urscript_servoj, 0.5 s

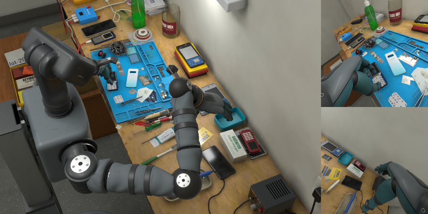R joints 97 38 -72 109 -112 96 -114, 473 -96 1071, 0 0 -100, 100 0 0, 96, tips 15 -12 123, 21 106 124, 4 106 125, -13 107 122, -28 104 102. L joints -26 22 36 129 12 -80 60, 304 433 818, 27 -10 -96, -34 -94 0, 14, tips 15 -26 124, 15 -67 125, 6 -43 74, -10 -40 66, -21 -39 60. Torso joints 704. Camera 28 -828 2121, 24 60 -76, 92 -38 -1
servoj([1.6955, 0.6617, -1.2527, 1.8993, -1.9607, 1.6805, -1.9916]) # right
rq_move(0) # right
set_thumb([0.015, -0.012, 0.123]) # right
set_index([0.021, 0.106, 0.124]) # right
set_middle([0.004, 0.106, 0.125]) # right
set_ring([-0.013, 0.107, 0.122]) # right
set_little([-0.028, 0.104, 0.102]) # right
servoj([-0.4557, 0.3759, 0.6291, 2.2446, 0.2101, -1.3896, 1.0540]) # left
rq_move(217) # left
set_thumb([0.015, -0.026, 0.124]) # left
set_index([0.015, -0.067, 0.125]) # left
set_middle([0.006, -0.043, 0.074]) # left
set_ring([-0.010, -0.040, 0.066]) # left
set_little([-0.021, -0.039, 0.060]) # left
set_torso([0.704])

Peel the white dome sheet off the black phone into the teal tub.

servoj([-0.4331, 0.3175, 0.6003, 2.2178, 0.1272, -1.3841, 1.1170]) # left
rq_move(216) # left
set_index([0.015, -0.068, 0.125]) # left
